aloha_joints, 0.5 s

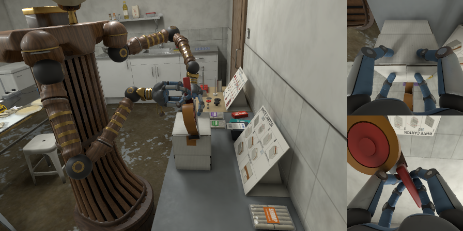R joints 42 34 -94 138 -31 -69 3, 638 54 1179, 95 31 1, -24 70 67, 13, tips 0 -17 175, 30 0 178, 26 15 171, -6 0 170. L joints 71 99 -112 124 102 -37 -76, 570 238 976, 16 -50 -85, 48 79 -37, 91, tips 0 55 179, 55 0 179, 1 -55 179, -55 1 178. Torso joints 353. Base. Camera 1046 -854 1544, -44 79 -43, 89 45 -7
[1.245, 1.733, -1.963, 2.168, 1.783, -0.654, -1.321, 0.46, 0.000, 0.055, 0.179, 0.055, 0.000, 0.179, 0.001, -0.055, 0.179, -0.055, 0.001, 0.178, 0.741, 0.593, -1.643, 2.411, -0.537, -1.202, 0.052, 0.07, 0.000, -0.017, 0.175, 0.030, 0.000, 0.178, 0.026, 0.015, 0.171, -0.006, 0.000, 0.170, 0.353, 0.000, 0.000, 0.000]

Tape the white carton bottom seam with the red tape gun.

[1.222, 1.745, -1.983, 2.169, 1.744, -0.644, -1.274, 0.39, 0.000, 0.054, 0.178, 0.044, -0.002, 0.177, 0.009, -0.051, 0.178, -0.045, 0.006, 0.176, 0.757, 0.530, -1.639, 2.407, -0.542, -1.161, 0.136, 0.00, 0.000, 0.004, 0.161, -0.015, 0.000, 0.150, 0.000, -0.014, 0.151, 0.014, 0.000, 0.154, 0.352, 0.000, 0.000, 0.000]
